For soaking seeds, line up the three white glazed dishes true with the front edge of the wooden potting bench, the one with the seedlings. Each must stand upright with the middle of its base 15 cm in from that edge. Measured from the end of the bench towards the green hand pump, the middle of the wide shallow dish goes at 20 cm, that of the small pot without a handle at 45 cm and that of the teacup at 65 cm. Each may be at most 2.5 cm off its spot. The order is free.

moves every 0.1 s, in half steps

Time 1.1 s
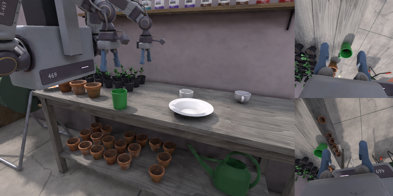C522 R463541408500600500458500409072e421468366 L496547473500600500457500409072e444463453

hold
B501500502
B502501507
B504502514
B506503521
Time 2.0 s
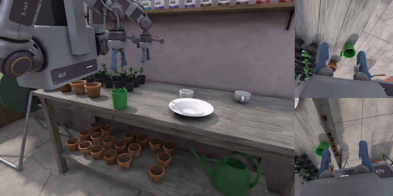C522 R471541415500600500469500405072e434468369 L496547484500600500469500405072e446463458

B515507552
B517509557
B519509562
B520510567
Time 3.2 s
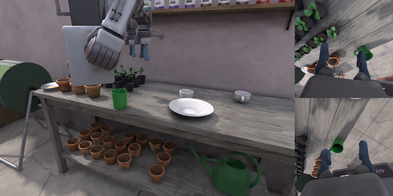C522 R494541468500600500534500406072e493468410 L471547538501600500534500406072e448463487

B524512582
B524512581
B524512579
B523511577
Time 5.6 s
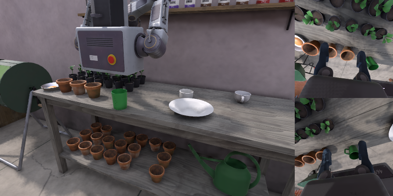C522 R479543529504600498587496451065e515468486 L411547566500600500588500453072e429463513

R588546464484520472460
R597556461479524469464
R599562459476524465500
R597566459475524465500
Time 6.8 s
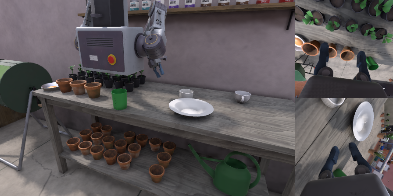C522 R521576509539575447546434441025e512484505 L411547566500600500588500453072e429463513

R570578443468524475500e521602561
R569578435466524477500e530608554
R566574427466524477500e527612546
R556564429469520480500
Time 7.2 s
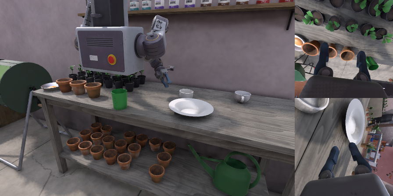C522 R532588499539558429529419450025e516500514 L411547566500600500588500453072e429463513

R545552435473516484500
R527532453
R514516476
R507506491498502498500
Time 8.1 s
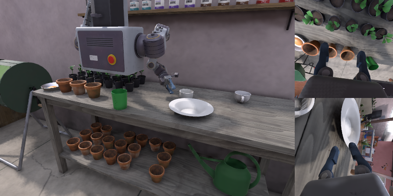C522 R537594491538549421521413456025e519511517 L411547566500600500588500453072e429463513

R522538448
R529542439
R532538432
R534532428
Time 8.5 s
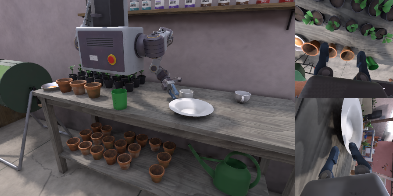C522 R541600482538548421521413456025e525516516 L411547566500600500588500453072e429463513

R535530426
R534530428
R529526439
R521522452
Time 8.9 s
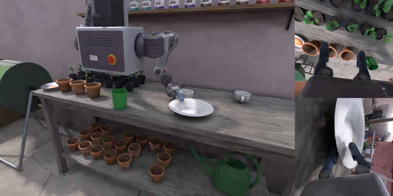C522 R546605470538548421521413456025e531520514 L411547566500600500588500453072e429463513

R514514472
hold
hold
hold
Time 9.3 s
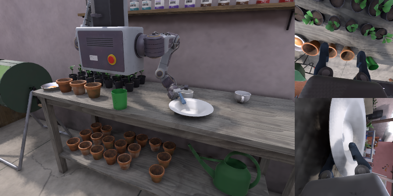C522 R548607467538549421521413456025e533522514 L411547566500600500588500453072e429463513

hold
R500500500500500500475
hold
hold
hold
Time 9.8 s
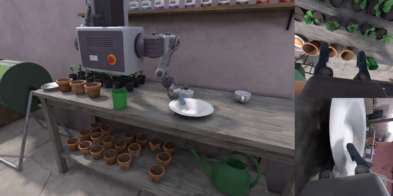C522 R548607467538549421521413456011e533522514 L411547566500600500588500453072e429463513

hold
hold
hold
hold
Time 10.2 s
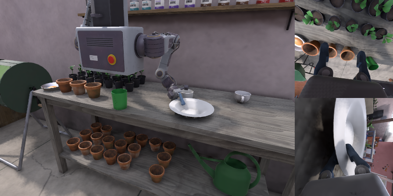C522 R548607467538549422522413456005e533522513 L411547566500600500588500453072e429463513

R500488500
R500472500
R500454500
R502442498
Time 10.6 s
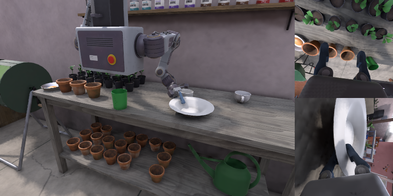C522 R548604467538550422522413455005e534518513 L411547566500600500588500453072e429463513

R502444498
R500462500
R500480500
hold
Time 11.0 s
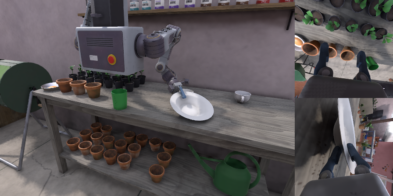C522 R548597467538549422522413456013e534512512 L411547566500600500588500453072e429463513

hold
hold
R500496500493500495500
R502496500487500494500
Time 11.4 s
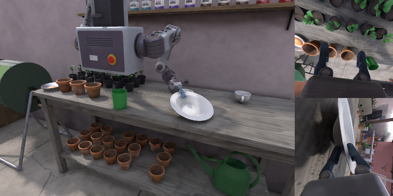C522 R548597467538548421521412457014e534512512 L411547566500600500588500453072e429463513

R502492500478498489500
R506488497472498486500
R508480497467498483500
R509476495465498483500
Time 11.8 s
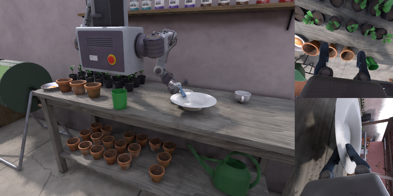C522 R549595466542533415515406470006e529517515 L411547566500600500588500453072e429463513

R512470496465498481500
R512468496465498483500
R512470496469498484500
R510474497476498487500
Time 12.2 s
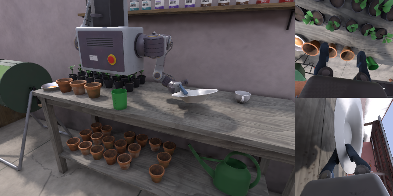C522 R551590466545515412507401487005e523524517 L411547566500600500588500453072e429463513

R508482497
R504488499491500495500
R502494500
R502496500495500497500
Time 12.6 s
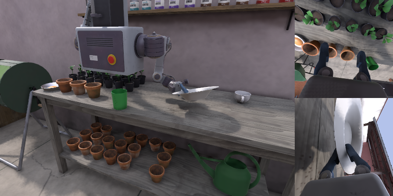C522 R551589465545510411505400491005e521526518 L411547566500600500588500453072e429463513

hold
hold
R517496491
R536496484
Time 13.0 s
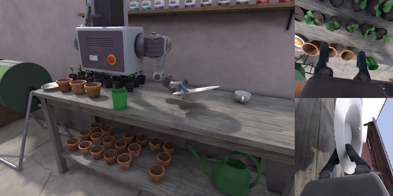C522 R553589465545509411504400492005e521526518 L411547566500600500588500453072e429463513

R563494474500498500500
R584492467500496500500
R605490458504496501500
R618490452505496503500
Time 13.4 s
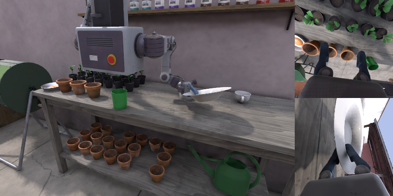C522 R566588459547512412506401489005e528526516 L411547566500600500588500453072e429463513

R626492449509494505500e578486466 Le498500500
R630494448509494505500e577486460 Le496500501
R630496448511494506500e576486456 Le498500500
R632498448513494506500e572486453 Le498500500
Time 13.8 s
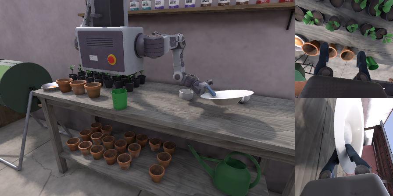C522 R587588451548520415510402483005e540523510 L411547566500600500588500453072e429463513

R632502448515494508500e569488447
R632506448515494508500e567494445 Le499504496
R632510450515494508500e564502442 Le500502498
R630516450515494508500e559512438 Le500498500
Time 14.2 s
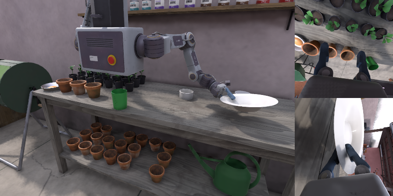C522 R607590443549532419517405473005e552522501 L411547566500600500588500453072e428463513

R628526452515494508500e557526439
R620536453513492508500e549544436
R601546462509492505500e538558442
R577554472507494503500e525568452
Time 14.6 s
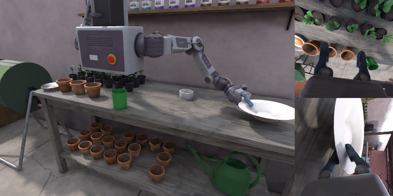C522 R626596435549541423522409466005e560527490 L411547566500600500588500453072e428463513

R548552483e513566466
R527546492502496500500e505550477
R514538496e498542488
R506530499
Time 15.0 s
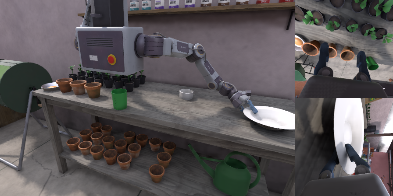C522 R630604434550543425524410464005e562536485 L411547566500600500588500453072e428463513

R502520500
hold
hold
hold
hold
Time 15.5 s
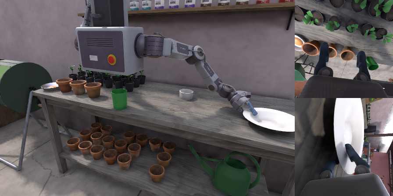C522 R630606434550543425524410465005e562539485 L411547566500600500588500453072e428463513

R502502500500500500521
hold
hold
hold
